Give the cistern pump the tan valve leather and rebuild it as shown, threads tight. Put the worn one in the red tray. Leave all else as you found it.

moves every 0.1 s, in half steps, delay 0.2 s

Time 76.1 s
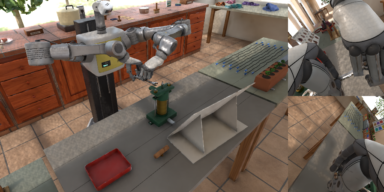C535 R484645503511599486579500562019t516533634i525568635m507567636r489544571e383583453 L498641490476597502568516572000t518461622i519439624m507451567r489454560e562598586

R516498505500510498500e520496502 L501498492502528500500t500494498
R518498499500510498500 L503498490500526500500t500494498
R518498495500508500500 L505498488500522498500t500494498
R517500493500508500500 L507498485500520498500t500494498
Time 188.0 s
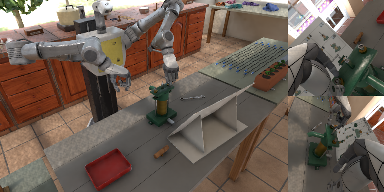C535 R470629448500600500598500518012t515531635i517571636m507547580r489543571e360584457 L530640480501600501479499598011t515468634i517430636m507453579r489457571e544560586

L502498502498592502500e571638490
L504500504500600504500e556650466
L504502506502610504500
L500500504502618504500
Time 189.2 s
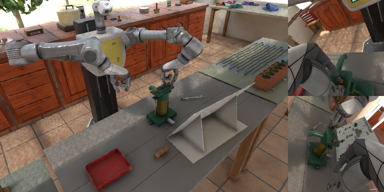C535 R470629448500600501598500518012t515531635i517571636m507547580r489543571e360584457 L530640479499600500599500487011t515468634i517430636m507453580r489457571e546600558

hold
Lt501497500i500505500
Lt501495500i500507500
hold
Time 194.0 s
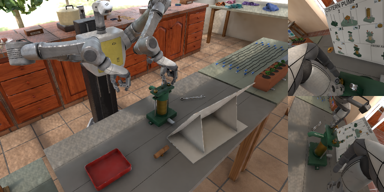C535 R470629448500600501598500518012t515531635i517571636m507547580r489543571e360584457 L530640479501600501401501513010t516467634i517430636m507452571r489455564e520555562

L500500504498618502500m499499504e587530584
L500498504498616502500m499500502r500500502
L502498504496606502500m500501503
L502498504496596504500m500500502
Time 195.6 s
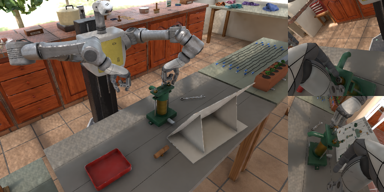C535 R470629448500600500598500518012t515531635i517571636m507547580r489543571e360584457 L531640479500600498600500495010t515468634i516430635m507453580r489456571e550600562

hold
hold
Li500499500
L498498502500498498500t500497500i500503500
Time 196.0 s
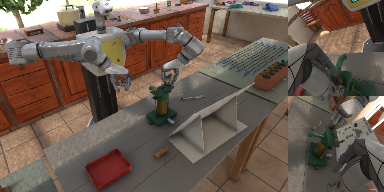C535 R470629448500600500598500518012t515531635i517571636m507547580r489543571e360584457 L530640480499600500599501487010t515468634i516430635m507453580r489456571e546600557

L500498504500500500500t500496500
L500498506500504500500
L500498504500502500500t500497500i500504500
L500498502498498500500t500497500
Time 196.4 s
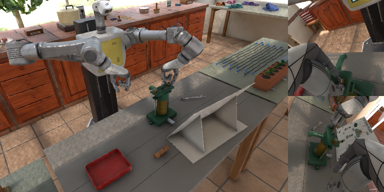C535 R470629448500600501598500518012t515531635i517571636m507547580r489543571e360584457 L530640479500600500599500487007t516466634i517432635m507453580r489456571e545600557

L498498504498488500500t500497500i500504500
L498498506500478500500t500497500i500504500e513498517
L500498504500466500500t500501500i501504500
L500498504500450500500t500499500i500501500
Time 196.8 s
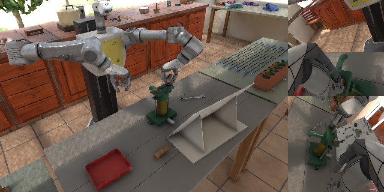C535 R470629448500600501598500518012t515531635i517571636m507547580r489543571e360584457 L530640479500600500600500491003t516464634i517436635m507453580r489456571e546600558

L500498504500426500500t501493498i501505498m500500499r500500499e542482573
L502498504498404500500t501486496i501510496m500500497r500500497
L500498506498392500500t502484495i502513495
L500496506496390500500t501485495m500500497r500500497e523442591
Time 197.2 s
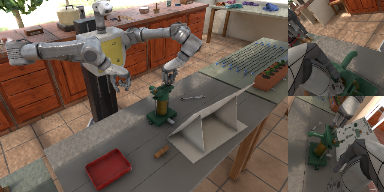C535 R470629448500600501598500518012t515531635i517571636m507547580r489543571e360584457 L530640479501600501594499533002t516464634i517437635m507453579r489456571e553597568

L498498504496394500500t501486495m500500497r500500497
L496496504496398500500t501486496m500500497r500500497e484412549
L496496504496402500500t501486496m500500497r500500497e468408529
L496498504496406500500t501486496m500500497r500499497
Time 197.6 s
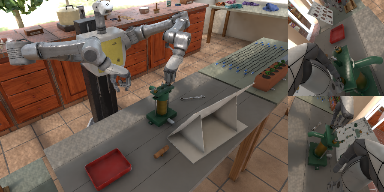C535 R470629448500600501598500518012t515531635i517571636m507547580r489543571e360584457 L531640479501600502545498589001t516462634i517438635m507453575r489456566e558585586

L496498502498406500500t501486495m500500497r500499497
L496498502498400498500t501486495m500500497r500499497
L496498502498394498500t501487495m500500497r500499498e454462447
L496498500500390498500t501487496m500500497
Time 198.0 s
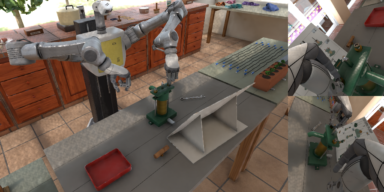C535 R470629448500600501598500518012t515531635i517571636m507547580r489543571e360584457 L531640480499600501478499598000t517462634i517438635m507453572r489455563e551570589

L496498500500390498500t501487496m500499497r500499499
L498498500502390496500t501487496r500499499e423476410
L498498500502390496500t501487496
L498498500502388496500t501486496
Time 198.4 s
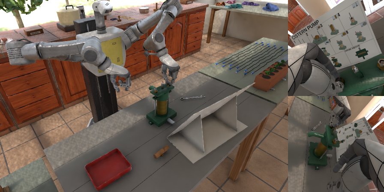C535 R470629448500600500598500518012t515531635i517571636m507547580r489543571e360584457 L531640480498600500416499555001t517462634i517438635m507452568r489454561e541563578

L498498500502390498500t501486496e415506406
L498498500502390498500t501486496
L498498500502390498500t501486495e423532414
L500500502502390498500t501487495i502513495e421540416
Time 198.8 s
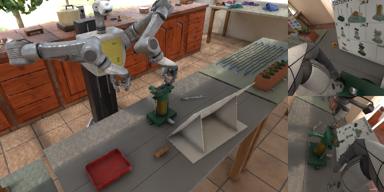C535 R470629448500600500598500518012t515531635i517571636m507547580r489543571e360584457 L531640480499600499402499480001t517462634i517438635m507451568r489454560e525561561

L498498500502410500500t501487495
L498498500502450500500t501487496
Lt500489496
Lt500489496
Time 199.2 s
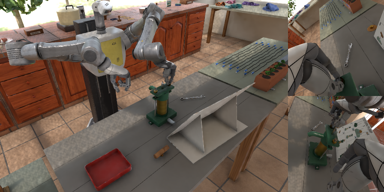C535 R470629448500600500598500518012t515531635i517571636m507547580r489543571e360584457 L530640479499600500437499422000t517460633i517436635m507451568r489454560e511566547

Lt500488496i502515495
Lt500493498i501508498e489504491
L500498502500498500500t500499500i500501500
Lt500501500i500499500e483502489
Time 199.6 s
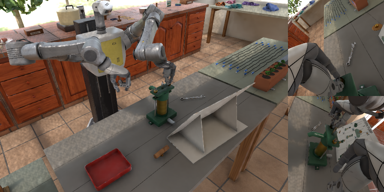C535 R470629448500600500598500518012t515531635i517571636m507547580r489543571e360584457 L530640480500600500439500421001t517461634i517437635m507452568r489454560e511568545

L498498502500500500500
L500496502500524500500t500501500i500500499e488484505
L500498504500566500500t500501500i500500499
L500496504498602500500t500504500i500497499e539450561
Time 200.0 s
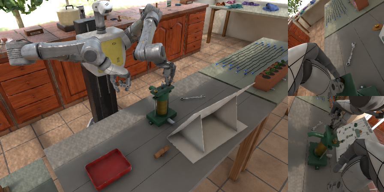C535 R470629448500600501598500518012t515531635i517571636m507547580r489543571e360584457 L530640479500600500439500421003t516462634i517434636m507452568r489454560e508567544

L498496506498616500500
L500496504498618500500
L500498504498618500500t500502500m500501505r500502504
L498498502498618502500i500499501r500503507e583490588
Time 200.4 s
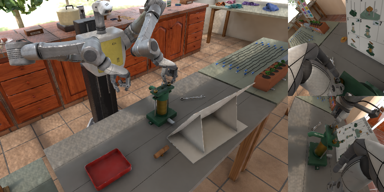C535 R470629448500600500598500518012t515531635i517571636m507547580r489543571e360584457 L530639479500600501402500480008t516466634i517432635m507452568r489454560e514557555

L498498504498618502500t500502501m500501508r500502508
L498498504498618502500m500500506r500501506e591524587
L500500504498618502500r500500504
L500498504496612502500m500500502e571540569
